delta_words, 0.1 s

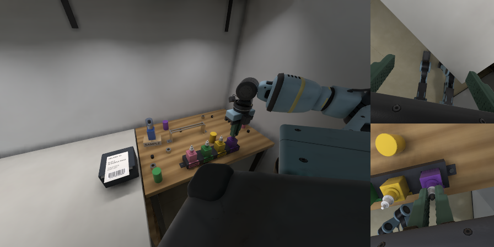R 226 359 444, -1 100 1, 92 0 39, 11. L -330 185 -36, 0 100 0, 54 0 84, 110. Head -57 34. Camera 458, 0 57 82, 100 0 0

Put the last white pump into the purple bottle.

R down 1 open 13 L right 0 tipaway 0 E500500
